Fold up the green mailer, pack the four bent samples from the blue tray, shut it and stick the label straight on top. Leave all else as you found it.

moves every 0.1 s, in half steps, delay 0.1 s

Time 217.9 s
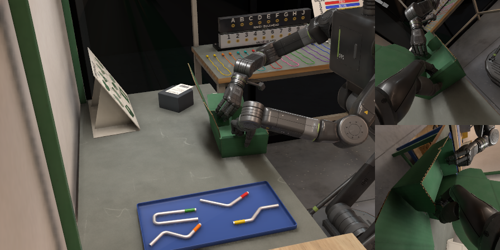C526 R525688645444583498503500400000t515538623i522551626m504550623r488548621l473553609e584653738 L541687587494598517506517402011t516456623i524430625m506431624r489457556l478458551e615661549

Lt501487495
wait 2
Lt500489496i499503499m500503499
L503544499t500491497
Lt500492497i500502500m500502500
Lt500493498i500502500
Li500501500m500501500
Lt499494498
hold
Rm501492495r501497499
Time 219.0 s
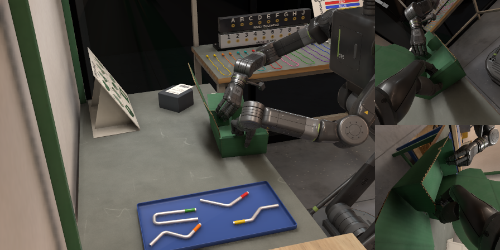C526 R525688645444583498503500400000t515538623i522551626m504550623r488548621l473553609e584653738 L541687587494598517506517402013t516458624i523429625m506430624r489457555l478458551e615661549

L503544499
hold
hold
hold
Lt501485494i499505499m500505499r500501502l501501501
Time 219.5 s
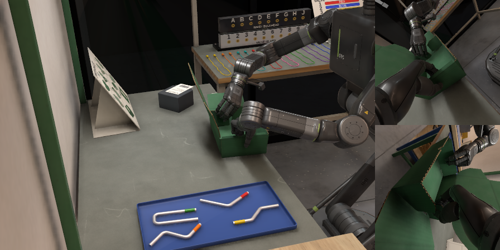C526 R525688645444583498503500400000t515538623i522551626m504550623r488548621l473553609e584653738 L541687587494598517506517402013t516458624i523430625m506430624r489456555l478458551e615661549

L503544497t502475488i499510498m500510497
Lt503472485i499512497m500511496
L504546500t503472485i499510497m499510496
Li499508498r500500499l500499499
hold
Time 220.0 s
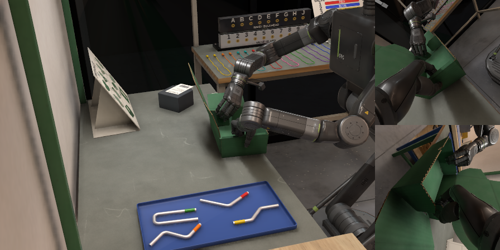C526 R525688645444583498503500400000t515538623i522551626m504550623r488548621l473553609e584653738 L541688587493598517506517402004t517455623i523436624m506437623r489456557l478459552e615661549

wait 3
Lt502475488i499506498m500505498
Lt502479491i500503499m500503499
Lt501482492i500502499m500502499
Lt501484493i500501499m500501499
Lt501485494i500501500
Lt501486494i500501500m500501500
Lt500487495i500500501m501500500
hold
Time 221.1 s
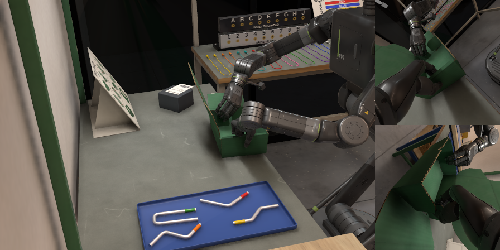C526 R525688645444583498503500400000t515538623i522551626m504550623r488548621l473553609e584653738 L541688587493598516506517402006t516456623i523435624m506436623r489456557l478458551e615661549

hold
Lt500488495i500500499m499500500
hold
hold
hold
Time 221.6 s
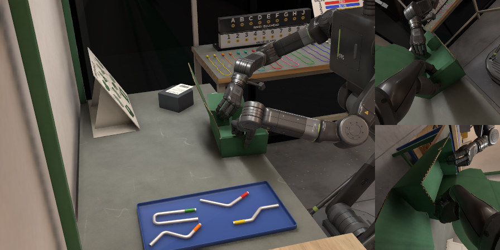C526 R525688645444583498503500400000t515538623i522551626m504550623r488548621l473553609e584653738 L541688587493598517506517402008t516456623i523434624m506434624r489456556l478458551e615661549

Lt500488496
Lt500491497i500499500m501500500
Lt500493498m500499501
L504546500t500494498i500498500m500498500
Lt499495498
